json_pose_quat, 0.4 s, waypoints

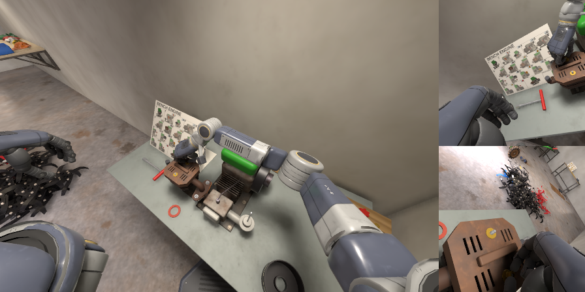R 496 185 188, 14 2 -99, -10 100 0, 1, tips 18 34 106, 18 58 108, 7 43 74, -10 40 66, -22 39 59. L 297 436 412, 0 -1 -100, -99 17 0, 35, tips 15 -22 124, 21 -72 126, 4 -72 125, -13 -73 121, -28 -74 110. Base. Head 5 47. Camera 113 9 723, 68 5 -73, 8 -100 0
{"right": {"position": [0.496, 0.185, 0.188], "rotation": [0.071, -0.049, 0.996, 0.004], "gripper": 0.001, "thumb": [0.018, 0.034, 0.106], "index": [0.018, 0.058, 0.108], "middle": [0.007, 0.043, 0.074], "ring": [-0.010, 0.040, 0.066], "little": [-0.022, 0.039, 0.059]}, "left": {"position": [0.297, 0.436, 0.412], "rotation": [0.003, 0.645, -0.765, 0.002], "gripper": 0.035, "thumb": [0.015, -0.022, 0.124], "index": [0.021, -0.072, 0.126], "middle": [0.004, -0.072, 0.125], "ring": [-0.013, -0.073, 0.121], "little": [-0.028, -0.074, 0.110]}, "base": [0.000, 0.000, 0.000], "head": [0.080, 0.821]}

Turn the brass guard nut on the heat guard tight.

{"right": {"position": [0.496, 0.184, 0.188], "rotation": [0.069, 0.183, 0.981, -0.015], "gripper": 0.000, "thumb": [0.019, 0.041, 0.102], "index": [0.020, 0.050, 0.104], "middle": [0.007, 0.043, 0.068], "ring": [-0.010, 0.040, 0.061], "little": [-0.020, 0.040, 0.055]}, "left": {"rotation": [0.002, 0.644, -0.765, 0.002], "thumb": [0.015, -0.021, 0.125], "little": [-0.029, -0.074, 0.109]}}
